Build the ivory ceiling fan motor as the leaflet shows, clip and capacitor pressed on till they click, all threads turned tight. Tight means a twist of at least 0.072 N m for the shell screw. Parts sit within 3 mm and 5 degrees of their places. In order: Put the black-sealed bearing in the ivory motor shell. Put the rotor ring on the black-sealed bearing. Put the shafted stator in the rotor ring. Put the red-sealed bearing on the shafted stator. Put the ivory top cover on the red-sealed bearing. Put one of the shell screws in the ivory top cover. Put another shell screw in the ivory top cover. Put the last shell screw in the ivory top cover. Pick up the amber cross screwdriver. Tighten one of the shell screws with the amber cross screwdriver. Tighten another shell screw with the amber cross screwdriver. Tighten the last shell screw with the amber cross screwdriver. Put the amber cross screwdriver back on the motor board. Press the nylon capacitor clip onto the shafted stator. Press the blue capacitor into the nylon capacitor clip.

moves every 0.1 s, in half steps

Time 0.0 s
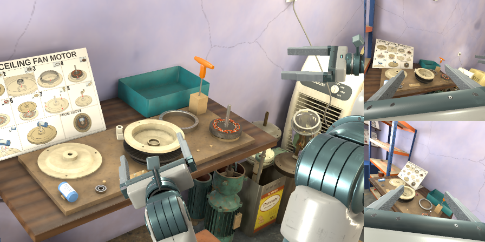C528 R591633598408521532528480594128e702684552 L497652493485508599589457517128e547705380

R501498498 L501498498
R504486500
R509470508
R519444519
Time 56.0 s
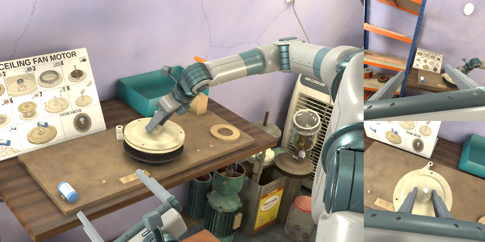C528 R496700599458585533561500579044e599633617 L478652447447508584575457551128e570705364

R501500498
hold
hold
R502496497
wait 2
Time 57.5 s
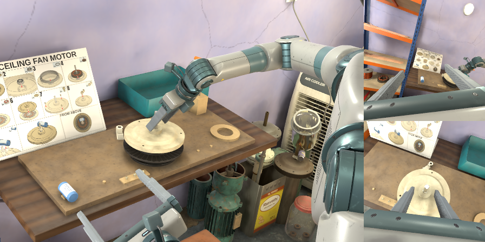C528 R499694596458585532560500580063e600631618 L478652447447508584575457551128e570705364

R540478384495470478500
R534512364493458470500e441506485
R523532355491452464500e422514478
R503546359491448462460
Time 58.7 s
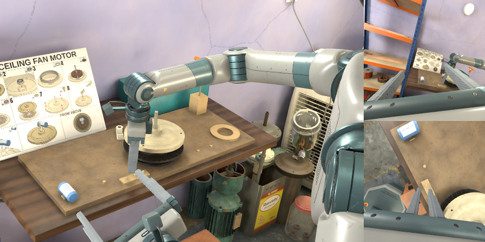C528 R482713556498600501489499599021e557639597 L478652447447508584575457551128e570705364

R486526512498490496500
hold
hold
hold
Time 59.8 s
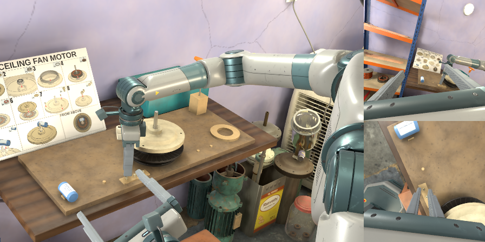C528 R480717558500600500485500599021e556640596 L478652447447508584575457551128e570705364

R501510498
R500520496
R500526496
R499526497
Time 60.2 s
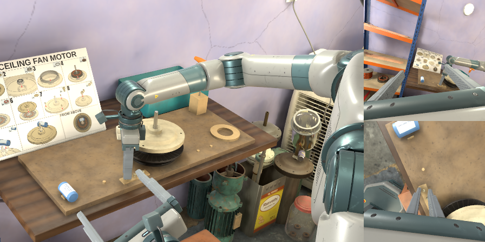C528 R480720557500600500485500599021e555641595 L478652447447508584575457551128e570705364

R501518498
hold
hold
hold
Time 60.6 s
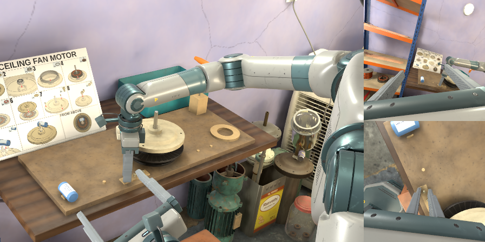C528 R479722557500600500485500599021e555642594 L478652447447508584575457551128e570705364

R503498499500500500478
hold
hold
hold
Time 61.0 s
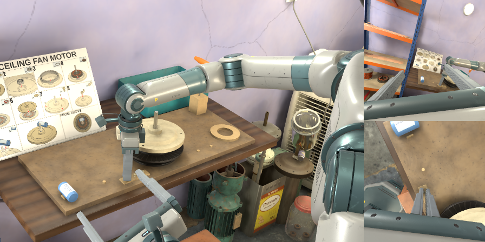C528 R479722557500600500485500599008e555642594 L478652447447508584575457551128e570705364

R501494498
R501476498
R501454498
R502422501500498500500
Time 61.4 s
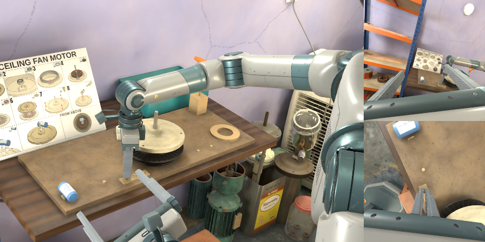C528 R479720557500600500485500599008e555641595 L478652447447508584575457551128e570705364

R505398503
R520388521500496500500
R539390540500494500500
R562414568
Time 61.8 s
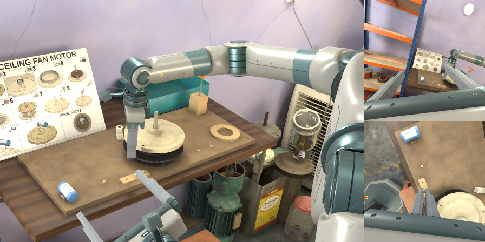C528 R483701561499600500482500598008e558633600 L478652447447508584575457551128e570705364

R579438585501494498500
R591458597499494497500
R592468603e605468562
R594472604498496499500e608468556
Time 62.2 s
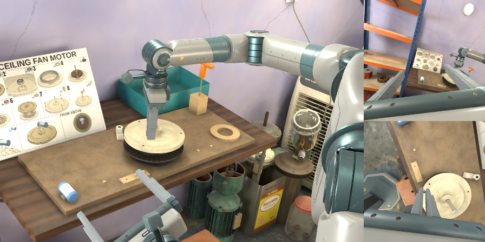C528 R497694577500600500479500598008e572627610 L479652447447508584575457551128e570705364

R594476604500496500500e610468550
R595478602501494498500e611470544
R593482601
R585502591501494498500
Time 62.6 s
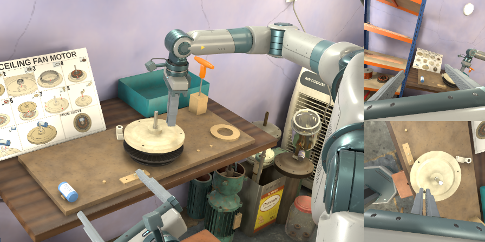C528 R510691591500600500477500597008e591622618 L479652447447508584575457551128e570705364

R573526577
R549546551500496500500
R526554527
R509540508
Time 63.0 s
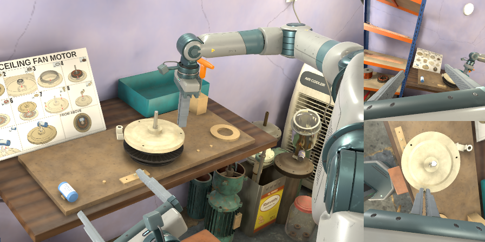C528 R519697602500600500475500597008e602622620 L479652448447508584575457551128e570705364

hold
hold
hold
hold
hold
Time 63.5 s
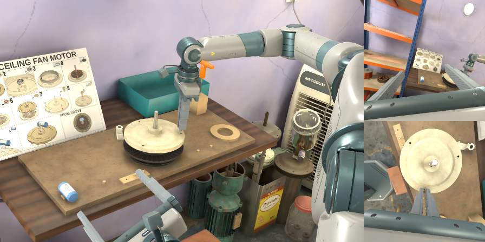C528 R519700602500600500474500597008e602623620 L478652448447508584575457551128e570705364

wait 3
R500496496
hold
hold
R501498498
hold
hold
R503502499
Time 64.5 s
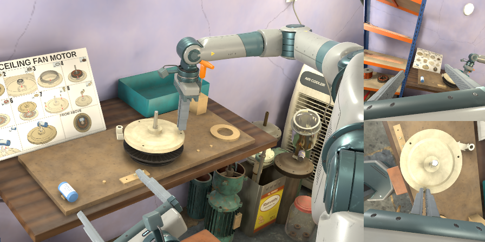C528 R519700602500600500474500597008e602623620 L479652447447508584575457551128e570705364

R504508498
R504510498
R504512498
R501510498
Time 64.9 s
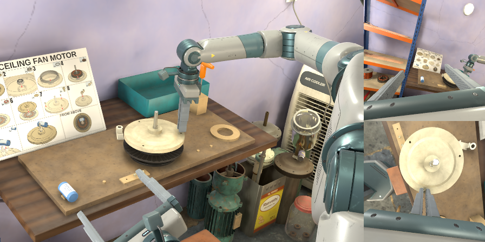C528 R519702602500600500474500597008e602624620 L479652447447508584575457551128e570705364

R501510498
R501510498
R501512498
R501510498500508500500
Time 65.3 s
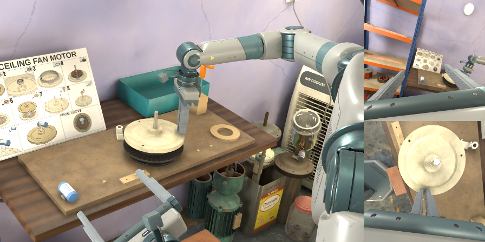C528 R519704602500600500475500597008e602625619 L478652447447508584575457551128e570705364

R501506498500516500500
R501506498500530500500
R501504498500536500500
R501498498500530500500
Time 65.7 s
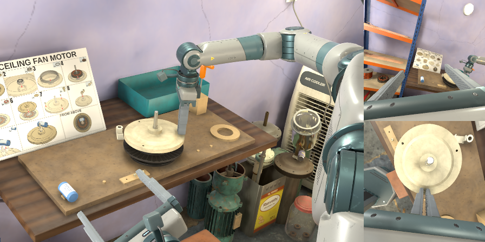C528 R519704602500600500490500599008e602625619 L479652447447508584575457551128e570705364

R501492498500518500500
hold
hold
hold
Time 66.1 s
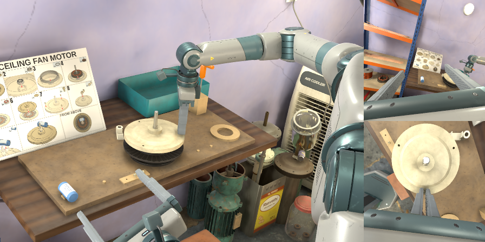C528 R519704602500600500495500600008e602625619 L478652448447508584575457551128e570705364

R501490498500500500510
R501490498500500500507
hold
R502498497
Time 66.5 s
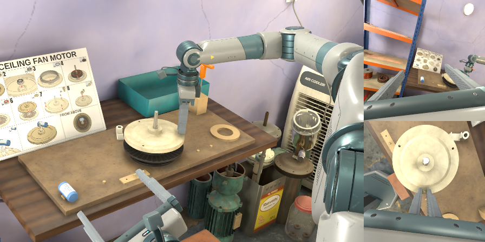C528 R519703602500600500495500600015e602625619 L479652447447508584575457551128e570705364

R502496497500500500507
R502478497
R500454496
R486434480502498501500
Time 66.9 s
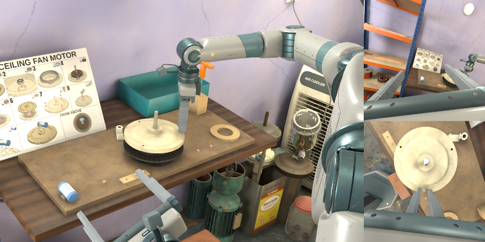C528 R519699602500600500495500600022e602624620 L478652448447508584575457551128e570705364

R470430461
R445450432500496500500e427494486
R426476410501494498500
R413498396501494498500
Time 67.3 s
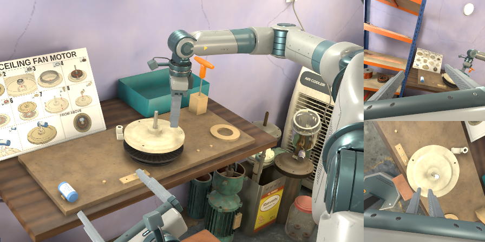C528 R510692591500600500492500600022e593623618 L479652447447508584575457551128e570705364

R408508390500494500500
R407512387500494500500
R410516387500494500500
R415530393500494500500
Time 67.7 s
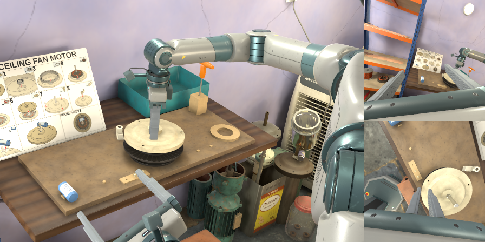C528 R497694576501600500490500599022e574627611 L478652447447508584575457551128e570705364

R423552404501494503500
R444582431501494503500
R468604457501494503500
R488602481
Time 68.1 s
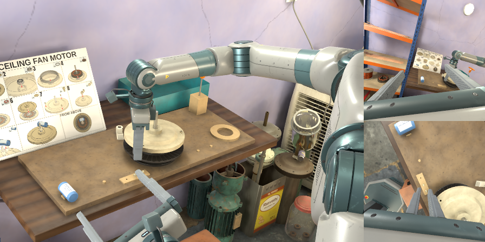C528 R486708563501600500486500599022e561634602 L478652447447508584575457551128e570705364

R497586493499496502500
R500552500
R501526498
hold
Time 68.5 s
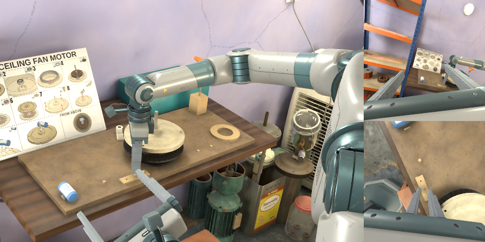C528 R485717562500600500485500599022e561639600 L478652447447508584575457551128e570705364

hold
hold
R502498501
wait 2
R503498502
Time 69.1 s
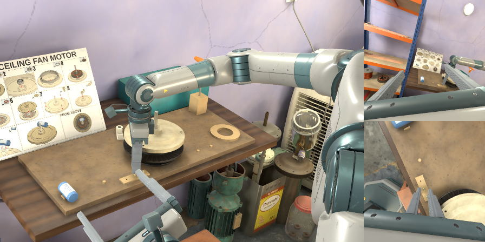C528 R485717562500600500485500599022e561639600 L478652447447508584575457551128e570705364

hold
hold
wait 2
R499508497
R499518495
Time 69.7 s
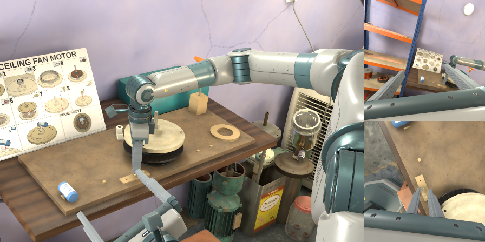C528 R486717563500600500485500599022e562640600 L478652447447508584575457551128e570705364

R499526495
R500526496
R502520497e494504494
hold
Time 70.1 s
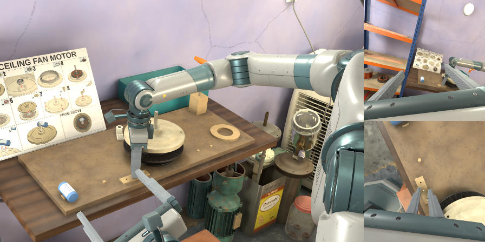C528 R485722562500600500485500599022e561642599 L478652447447508584575457551128e570705364

hold
hold
hold
R502498501500500500478
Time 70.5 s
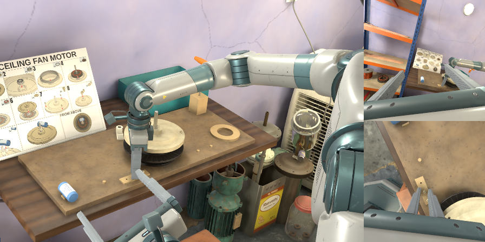C528 R485722562500600500485500599020e561641599 L478652447447508584575457551128e570705364

hold
hold
hold
R502494501
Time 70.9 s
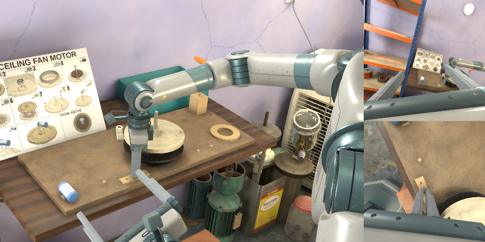C528 R485722562500600499484501599008e561641599 L478652447447508584575457551128e570705364

R502478501502502501500
R502458501502506501500
R502428501502514501500
R502406501500524500500
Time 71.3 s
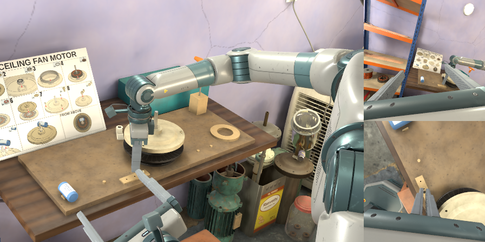C528 R485715562499600500489500599008e561639600 L478652447447508584575457551128e570705364

R500392519500536500500
R501392540499544497500
R499408574498548499500
R499432598498550499500
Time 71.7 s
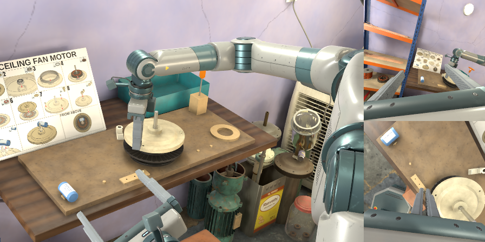C528 R485699570500600500513500599008e563631603 L478652447447508584575457551128e570705364

R498452618500550500500
R499466626500546500500
R498470630502544501500
R498474630502544501500
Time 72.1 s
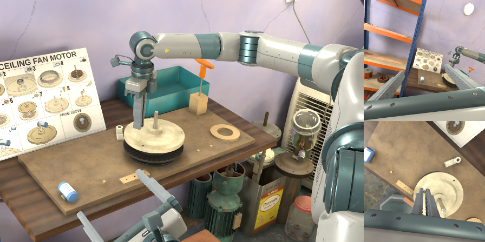C528 R484693590500600499538501592008e567627607 L478652447447508584575457551128e570705364

R497476632503546499500
R497482629502548501500
R497504613502548501500
R498530592502544501500
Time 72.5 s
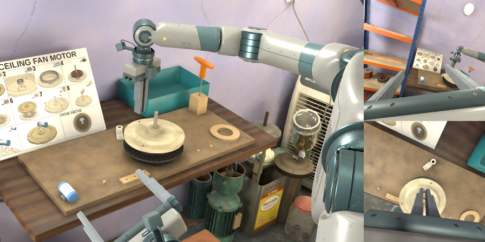C528 R484692610500600499561501579008e569625609 L478652447447508584575457551128e570705364

R500548558503534499500
R501552529503522499500
R500536507
hold
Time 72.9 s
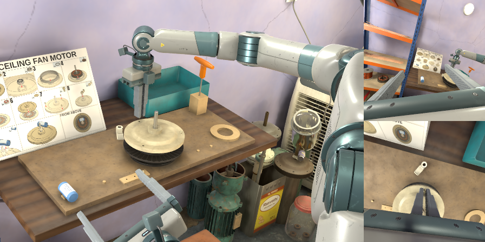C528 R484700616501600500571500571008e568628608 L478652447447508584575457551128e570705364

R501504498
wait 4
R502498497
hold
hold
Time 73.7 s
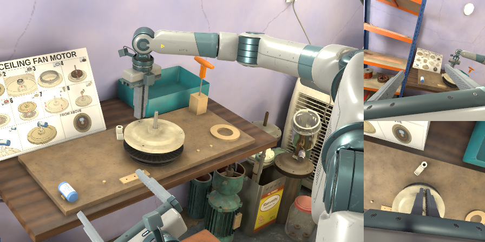C528 R484700616500600500571500571008e568628608 L478652447447508584575457551128e570705364

R502496497
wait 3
R501502498
R501506498
R501510498
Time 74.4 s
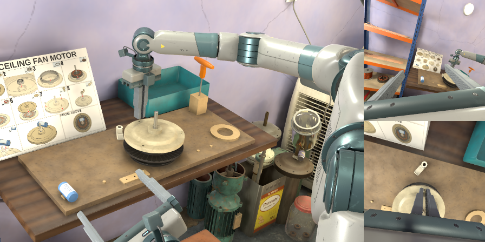C528 R484701615500600500571500571008e568628608 L478652447447508584575457551128e570705364

R501510498
R503510499
R503510499
R503512499
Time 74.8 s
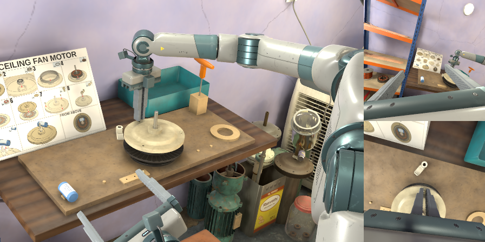C528 R484702615500600500571500571008e568629607 L478652447447508584575457551128e570705364

R501512498500502500500
R501510498500508500500
R501506498500518500500
R501504498502530501500
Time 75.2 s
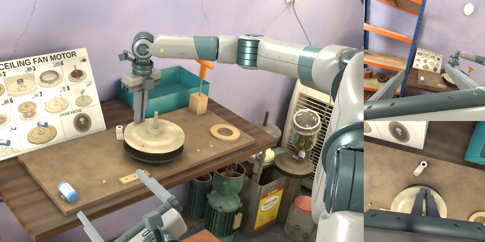C528 R484704616500600500572500569008e568630607 L479652447447508584575457551128e570705364

R501504498500536500500
R501498498500530500500
R501492498
R501490498
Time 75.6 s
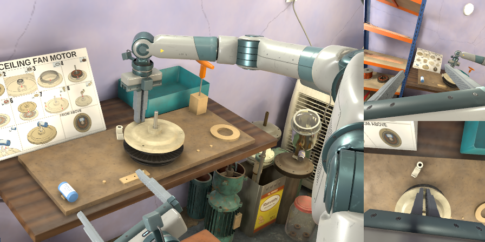C528 R484704616500600500583500555008e568630607 L478652447447508584575457551128e570705364

hold
hold
hold
R501490498501500503510
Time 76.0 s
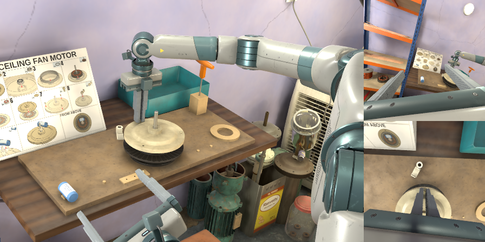C528 R484704616501600500584500554008e568630607 L478652448447508584575457551128e570705364

R501490498501500503507
R504494498500500500500
hold
R502490497
